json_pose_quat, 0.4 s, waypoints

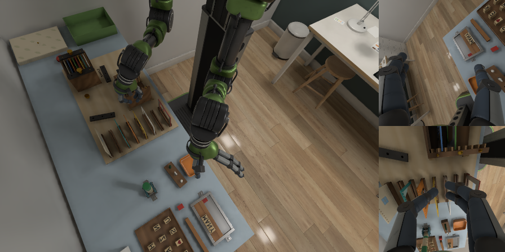R 421 58 171, -9 -1 -100, -100 2 9, 13, tips 0 -16 146, 12 14 147, -12 14 147. L 336 536 319, -18 68 -71, 67 -45 -59, 126, tips 0 75 145, 12 -74 147, -12 -74 147. Base. Camera 520 545 917, -30 -30 -91, -83 55 9
{"right": {"position": [0.421, 0.058, 0.171], "rotation": [0.036, 0.699, -0.713, -0.028], "gripper": 0.013, "thumb": [0.000, -0.016, 0.146], "index": [0.012, 0.014, 0.147], "middle": [-0.012, 0.014, 0.147]}, "left": {"position": [0.336, 0.536, 0.319], "rotation": [0.374, -0.849, -0.369, -0.057], "gripper": 0.126, "thumb": [0.000, 0.075, 0.145], "index": [0.012, -0.074, 0.147], "middle": [-0.012, -0.074, 0.147]}, "base": [0.000, 0.000, 0.000]}

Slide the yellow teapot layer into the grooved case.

{"right": {"position": [0.443, 0.134, 0.148], "rotation": [0.029, 0.700, -0.714, -0.027], "thumb": [0.000, -0.015, 0.146], "index": [0.012, 0.014, 0.146]}, "left": {"rotation": [0.373, -0.849, -0.369, -0.057]}}
